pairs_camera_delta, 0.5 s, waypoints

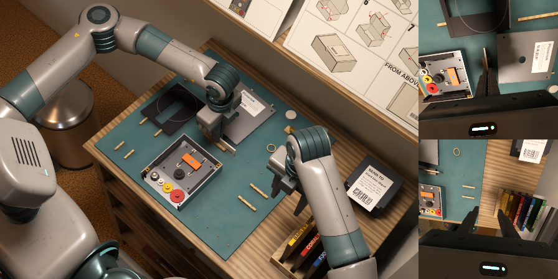R 183 145 1252, -3 51 86, 75 58 -31, 56. L 22 -9 1504, -3 50 86, 67 -63 39, 3. Base. Camera 1331, 3 -51 -86

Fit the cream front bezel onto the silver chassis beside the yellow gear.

L: position x=-19 y=-7 z=-57 rotation rx=+0.0 ry=+0.1 rz=+0.0 grip=-3
